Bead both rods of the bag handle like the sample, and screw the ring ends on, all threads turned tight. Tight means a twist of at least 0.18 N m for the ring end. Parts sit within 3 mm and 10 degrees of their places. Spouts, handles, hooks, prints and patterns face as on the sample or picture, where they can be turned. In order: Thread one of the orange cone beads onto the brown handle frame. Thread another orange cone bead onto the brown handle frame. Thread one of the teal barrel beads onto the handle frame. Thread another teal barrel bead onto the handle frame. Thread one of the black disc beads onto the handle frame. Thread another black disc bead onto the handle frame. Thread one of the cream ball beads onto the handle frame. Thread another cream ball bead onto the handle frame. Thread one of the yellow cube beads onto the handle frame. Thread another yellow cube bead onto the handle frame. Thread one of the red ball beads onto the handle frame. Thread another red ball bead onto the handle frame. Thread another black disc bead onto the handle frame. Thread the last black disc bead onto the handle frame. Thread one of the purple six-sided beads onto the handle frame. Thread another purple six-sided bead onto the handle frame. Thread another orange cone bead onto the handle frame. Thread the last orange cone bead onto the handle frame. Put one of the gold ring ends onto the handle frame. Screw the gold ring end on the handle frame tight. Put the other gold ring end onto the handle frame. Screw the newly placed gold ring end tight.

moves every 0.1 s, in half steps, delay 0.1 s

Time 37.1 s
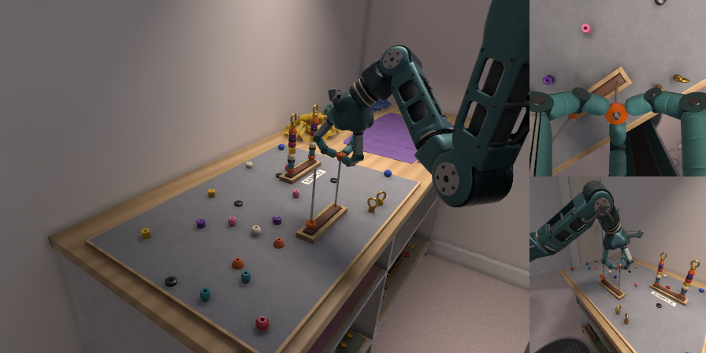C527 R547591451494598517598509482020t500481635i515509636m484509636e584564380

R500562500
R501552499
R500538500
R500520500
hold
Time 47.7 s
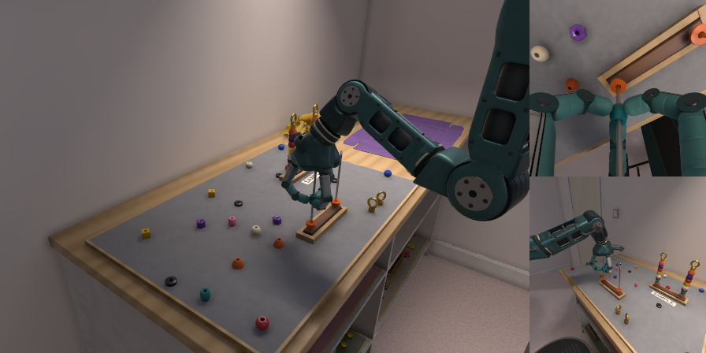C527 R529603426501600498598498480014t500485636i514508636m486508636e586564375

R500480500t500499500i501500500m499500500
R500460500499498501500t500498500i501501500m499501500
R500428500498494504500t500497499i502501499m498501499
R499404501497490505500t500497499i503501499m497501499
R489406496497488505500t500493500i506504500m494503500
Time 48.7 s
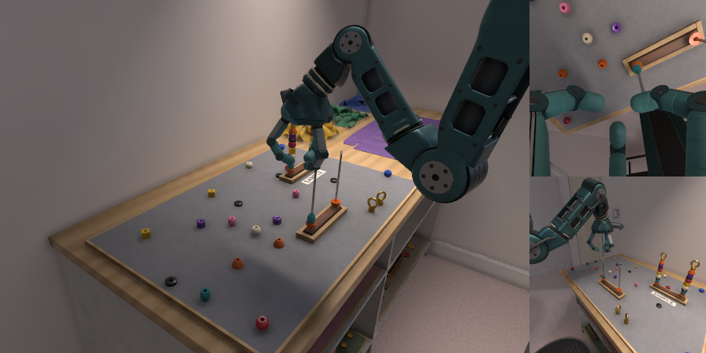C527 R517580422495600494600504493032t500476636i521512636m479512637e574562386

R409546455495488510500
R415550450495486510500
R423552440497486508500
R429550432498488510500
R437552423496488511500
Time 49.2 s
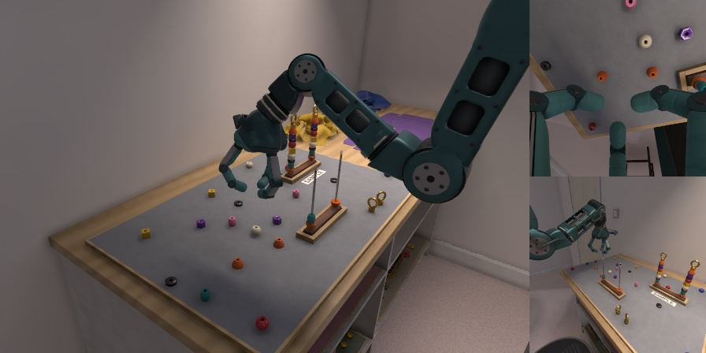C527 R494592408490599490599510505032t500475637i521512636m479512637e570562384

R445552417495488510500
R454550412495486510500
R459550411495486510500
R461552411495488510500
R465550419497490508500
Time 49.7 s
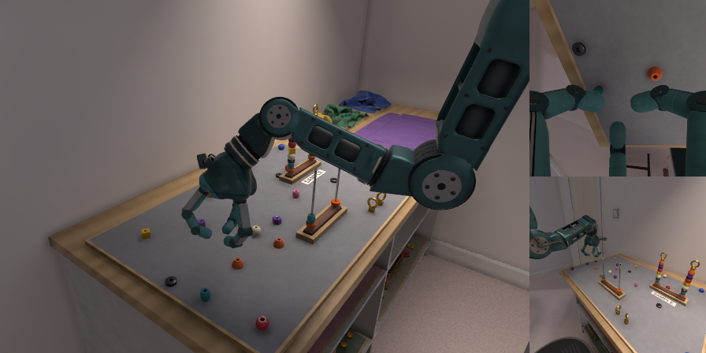C527 R481605386484598485597518517032t500476637i521512636m479512637e570562380

R478544445498492507500
R489536472498494504500
R496520493
R500506500
R501500501499500501500
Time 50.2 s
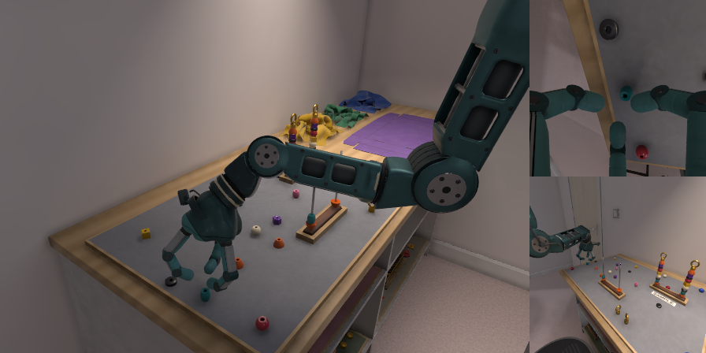C527 R477613376482597483595522521032t500476637i521512636m479512637e569562379

hold
hold
R500516500
R500532500
R500540500
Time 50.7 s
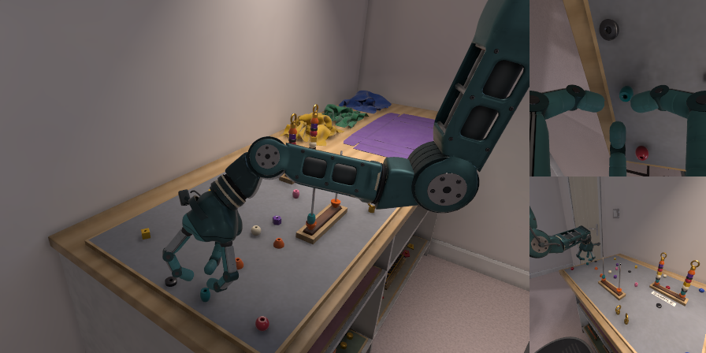C527 R477615376482597482595522521032t500476637i521512636m479512637e569562379

R500538500
R501530501
R500518500
R500508500
hold
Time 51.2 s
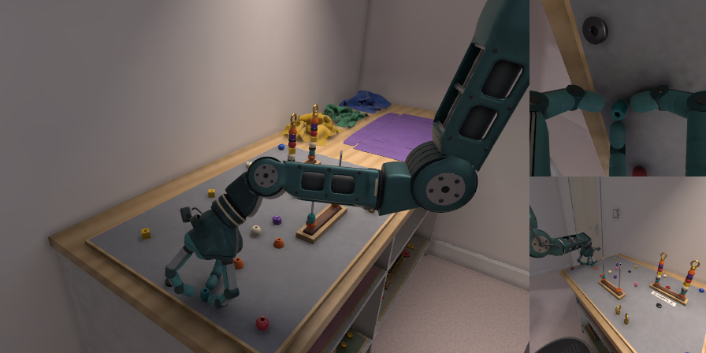C527 R477623376482597482595522521032t500476637i521512636m479512637e569562379

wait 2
Rt500504500i498499501m503498500
Rt500506500i496498501m505497500
Ri496498500
Rt500504500i495497500m505497500
Rt500503500i495497500m505497500
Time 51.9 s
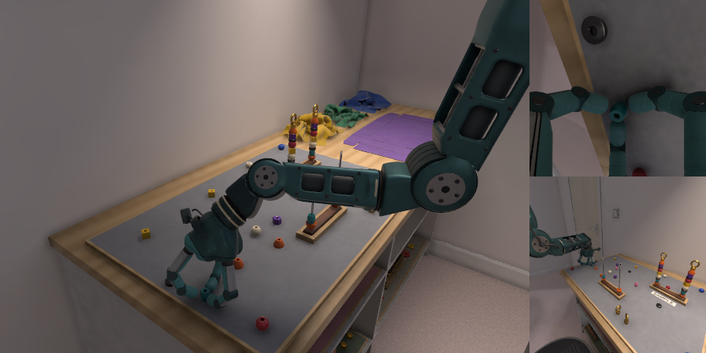C527 R477623376482597482595522521022t500481636i518510637m483510637e569562379

Rt500503500m505497500
Rt500504500i495497500m505497500
Rt500500499i499499499m501499499
Rt500501498i496498497m504498497
Rt500502497i495497495m505497495
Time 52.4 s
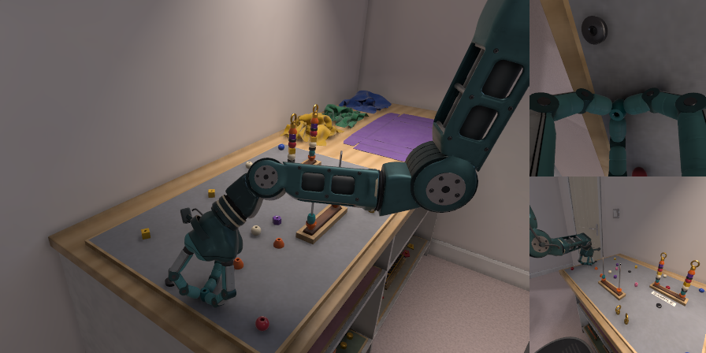C527 R477623376482597482595522521015t500483637i514508638m487508638e569562379

R500498500i495497496
R500482500t500502499
R501468504
R509460519500504500500m504498498
R520458538500506500500
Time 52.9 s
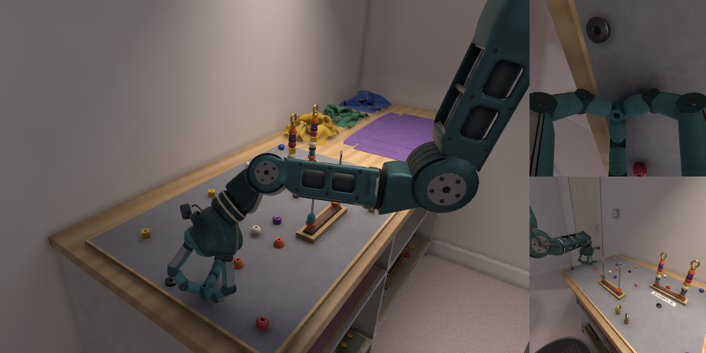C527 R477619377481597482595522521014t500484635i514508636m488507636e570562379

R532456563500510500500
R540452582500512500500
R544450589500514500500
R546450588500514500500
R546450588501514499500
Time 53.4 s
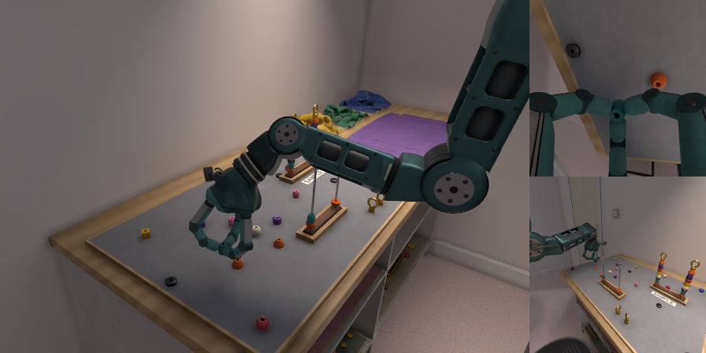C527 R485608393479596484597523512014t500484636i514508636m487507636e575563380

R549450588501514499500
R553450584500514497500
R556450581500514497500
R561448577500512500500
R566448575500512500500
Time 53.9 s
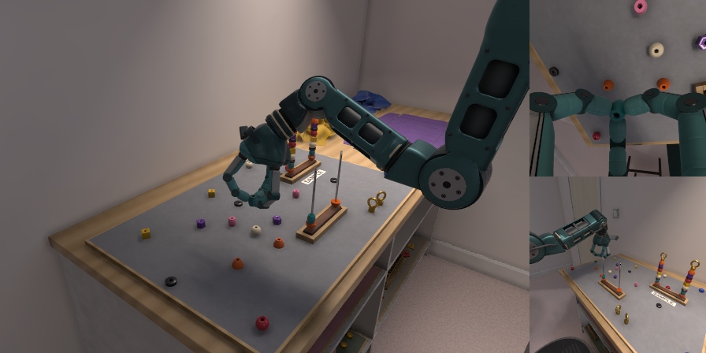C527 R500593417478597487597522499014t500484636i514508636m487507636e577563383

R570448569501514499500
R574448565501514499500
R577450560500514497500
R581450559500514497500
R583452555499514499500
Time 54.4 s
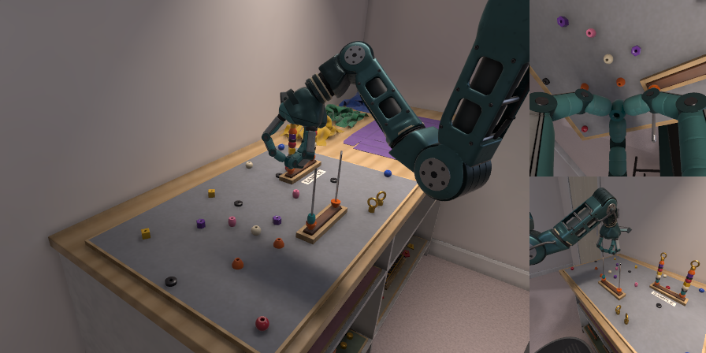C527 R517581433476597490597523488014t500484636i514508636m487507636e578563388

R586452552500514500500
R588454551500512500500
R585462550500512497500
R571482544500510497500
R549502531499508499500
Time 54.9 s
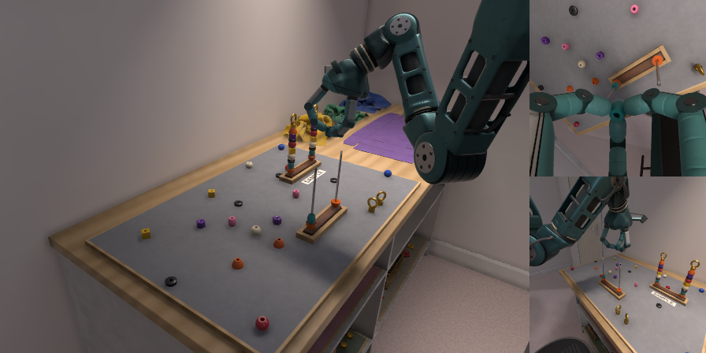C527 R540569446475597493595523477014t500484636i514508636m487507636e580561398

R525524516500506500500
R508534506500506500500
R501526499
R499510499501502499500
hold
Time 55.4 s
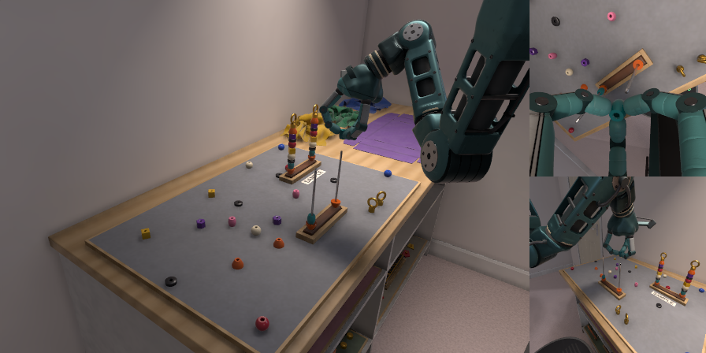C527 R546574450475597494593523471014t500484636i514508636m487507636e583561396

hold
R500514500
R501526499499500499500
R501528499
R500522500
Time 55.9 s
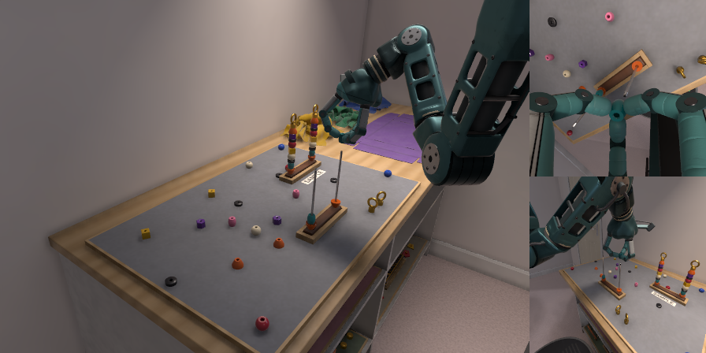C527 R547577450476597494593522471014t500484636i514508636m487507636e583562394

R500518500
R500516500
R500516500
R500520500
R500526500
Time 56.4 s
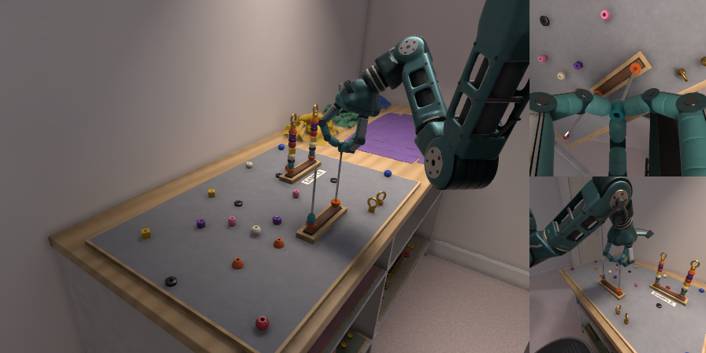C527 R547582451476597494593522471014t500484636i514508636m487507636e583562391

R500532500t500501500i495496496
R500546500
R500560500
R500566500
R500562500i496497497m503498498
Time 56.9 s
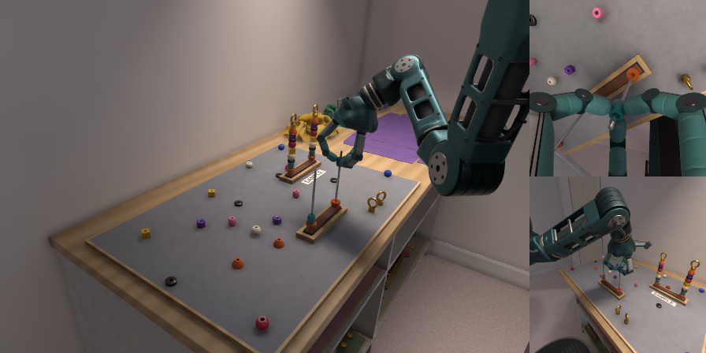C527 R547592451476597493593521471015t500483636i514508636m487507636e583563388

R500552500i496496497m503498498
R500538500t500501500i497497497m502498498
R500520500i497497497
Ri497497497
R500500500i497497497
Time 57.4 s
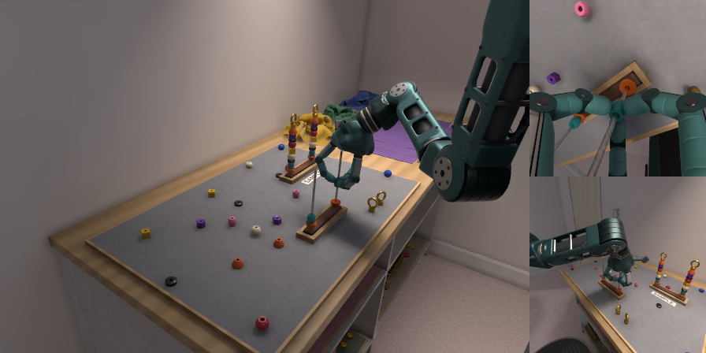C527 R547604450476597494593522471015t500483636i514508636m487507636e584563384

hold
Ri498498498m502498499
Rt500501500i499499500m501499500
R500494500t500499500i501500500m499500500
R500478500t500498500i501501500m499501500
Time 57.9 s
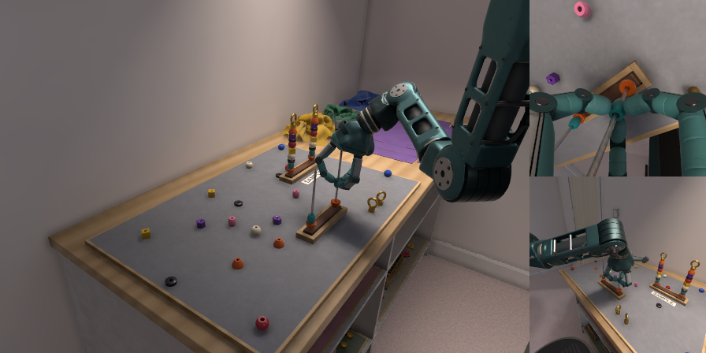C527 R547604450476597494593522471015t500483637i514508636m487507636e584563384

R500456500501498499500t500497500i502501500m498501500
R500424500501496499500t500497500i502501500m498501500
R499400501500494497500t500495500i505503500m494503500
R494390500502492496500t500490500i509505500m490506500
R488400495502492496500t500487503i513508503m486508503
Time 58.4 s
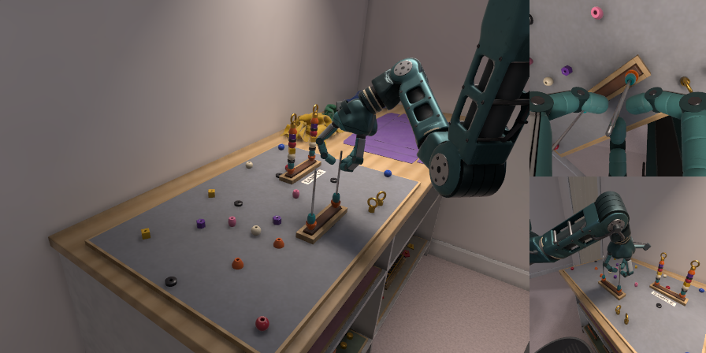C527 R546586451477597494594521474025t500478637i518510636m483510637e583562392

R471420488500494497500t500486508i516509510m484509510
R450444483499494496500t500487512i512507512m488507512
R425474473499492496500i509505510m491505510
R406500466502492496500
R397522463503492497500
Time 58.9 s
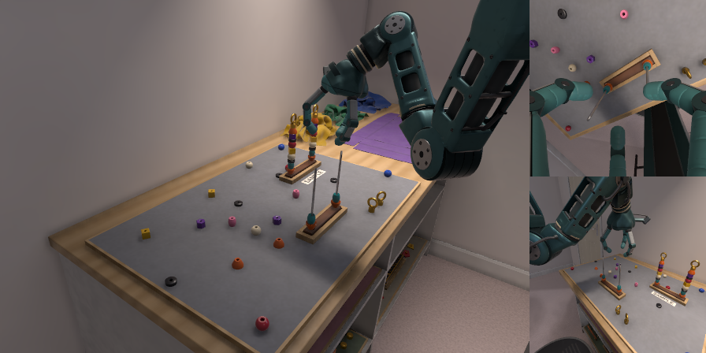C527 R534571446481598494597517481066t500459649i536521649m464521649e576561398

R398536460503492497500
R399544459500492497500
R402546456500492497500t500499500
R405548453503492497500
R408548448503492497500
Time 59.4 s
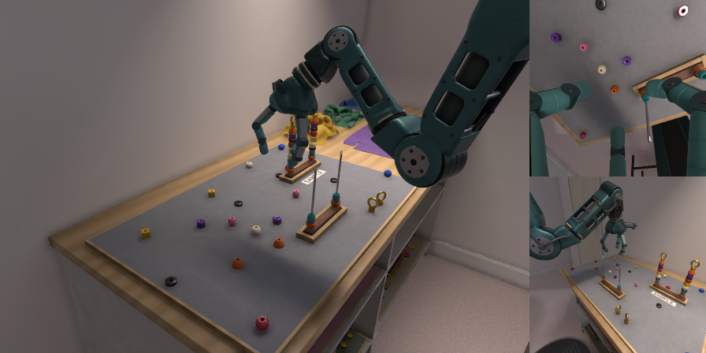C527 R508581435486599494598513488068t500458650i537521650m463521650e569561393

R412548439503492497500
R415548434503494497500
R419548430503494497500
R422548427501492499500
R427548423501492499500
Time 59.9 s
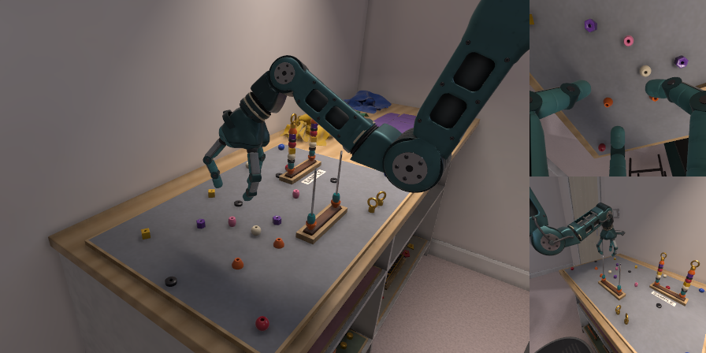C527 R488592420490599496599510494068t500458650i537521650m463521650e563560389

R431548419502492496500
R434548417502492496500
R434546417501492499500
R437548420501492499500
R441546427500492497500
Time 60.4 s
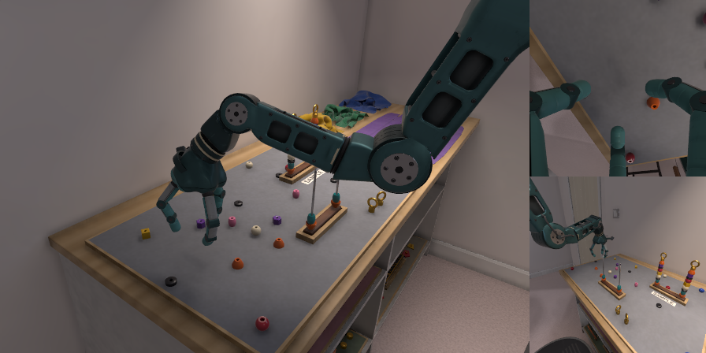C527 R468606397494600497600506503068t500458650i537521650m463521650e551557383

R462542451500494497500
R480534475
R495520491
hold
hold
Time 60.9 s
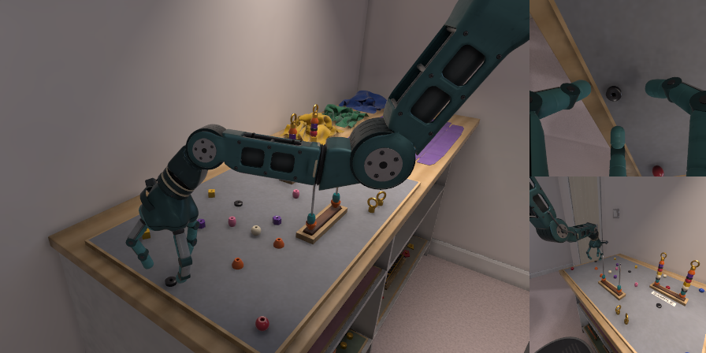C527 R461614388496600497600504506068t500458650i537521650m463521650e546554382

hold
hold
R497502500501494499500t500504494i495497492m505497492
R497502497503490497500t500509489i490494486m510494486
R498504494504482496500t500511488i490494488m510494488
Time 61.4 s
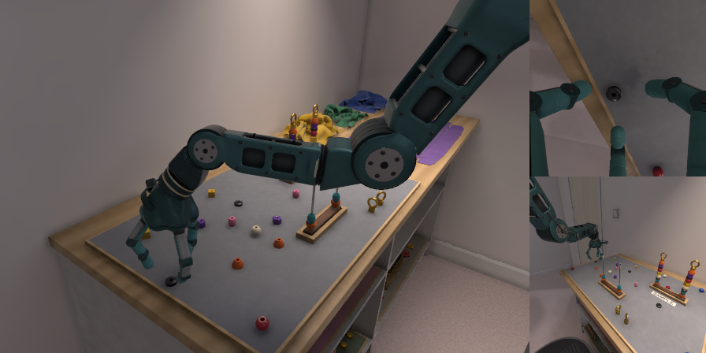C527 R461614388496600497600504507065t500459649i536521649m465520649e546554382

R498506491503478495500t500510492i491495493m509495493
R496506493503480495500i497498498m502499498
R495504494503486497500i496498499m504498499
Rt500502500
R500500500500498500500t500495503i495497498m505497498
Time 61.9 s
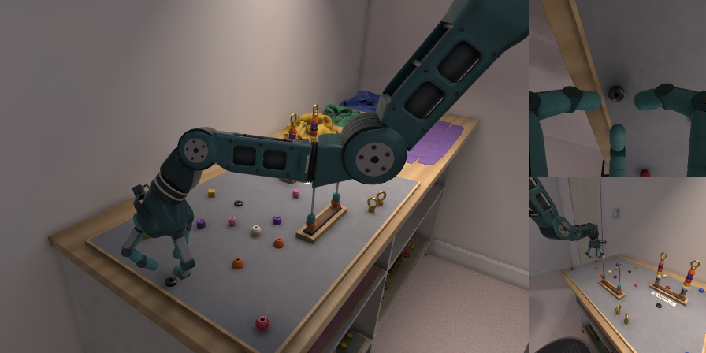C527 R460616386500600500597500523038t500472637i524514636m476514637e542552382

R500498500t500500501i499499500m501499500
Rt500502499
hold
R500500500
R500502500
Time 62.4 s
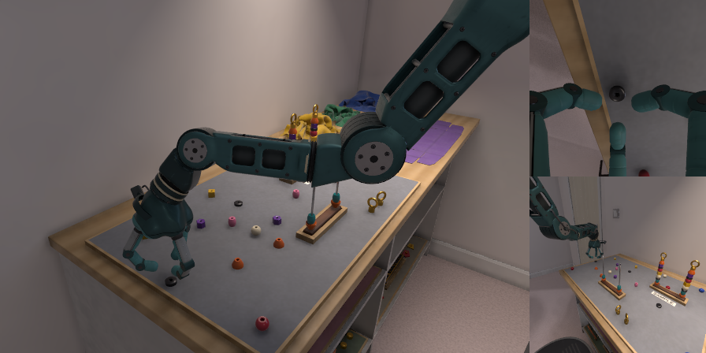C527 R460615386500600500597500524034t500474637i522513636m478513636e542552382

R500516500t500501500
R500530500
R503538500
R501538501
R500530500
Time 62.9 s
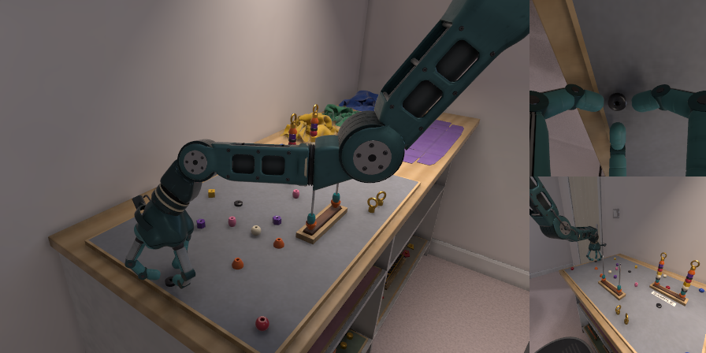C527 R460622386500600500597500524034t500475637i522513636m478513636e542552382

R500518500
R501510499
hold
hold
Rt500502500i498499500m502499500
Rt500505500i496498500m504498500
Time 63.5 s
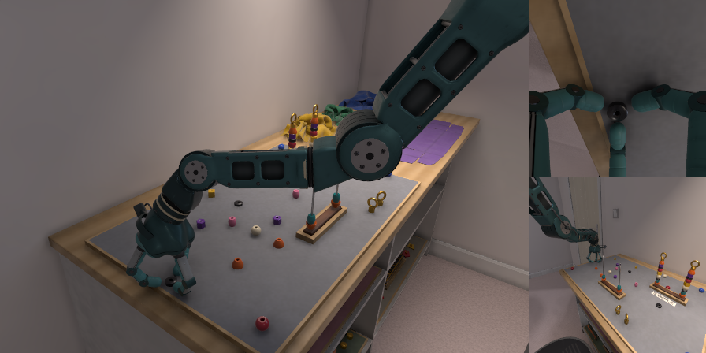C527 R460625386500600500597500524033t500475636i522513636m478512636e541551382

hold
Rt500504500i496498500m504498500
Rt500503500i496498500m504498500
Rt500503500i496498500m504498500
Rt500503500i496498500m504498500
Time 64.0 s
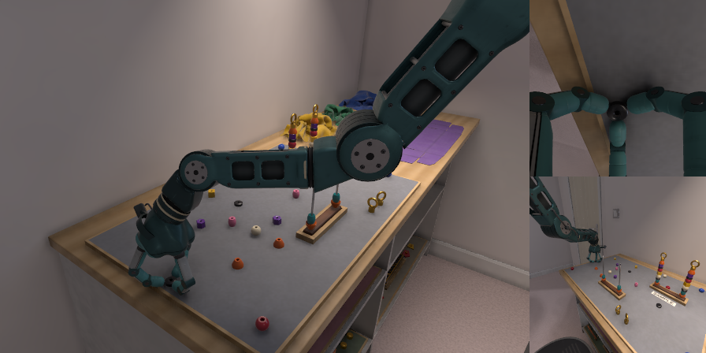C527 R460625386500600500597500524021t500481636i516509636m484509636e541551382

Rt500504500i496498500m504498500
Rt500499500i499499500m501500500
Rt500501498i497498497m503498497
R500500500t500502498i496498497m504498497
R500484500t500503498i495497497m505497497
R503464503500502500500
R522454513500504500500m504498498
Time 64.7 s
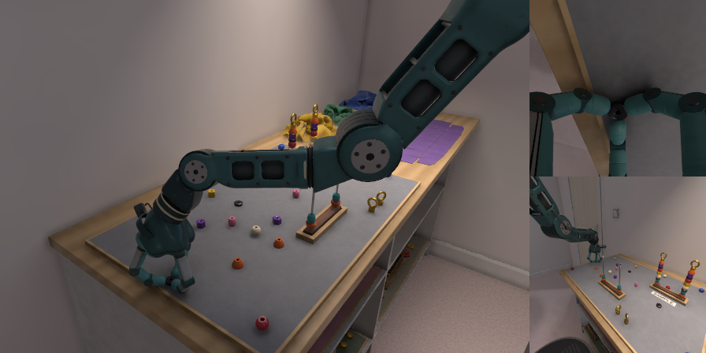C527 R460623386500600500597500523018t500482636i515509636m485508636e542552382

R544452525500508500500
R566450538500512500500
R579444547500514500500
R586440552499516499500
R586440552500516497500
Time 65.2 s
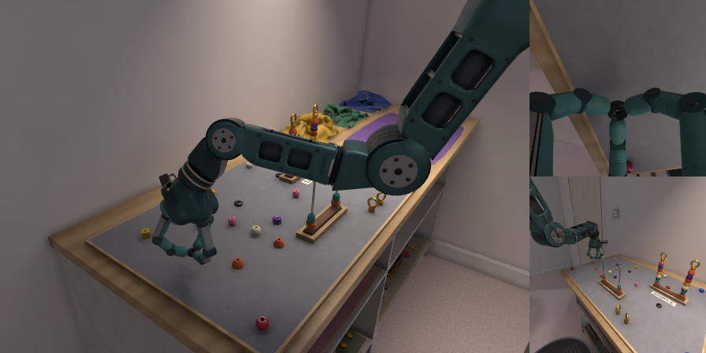C527 R475609395499600500599501514018t500482636i515508636m486508636e558559383

R585440550500516497500
R588442551501516499500
R588442551501516499500
R588442551500514497500
R587442553500514497500
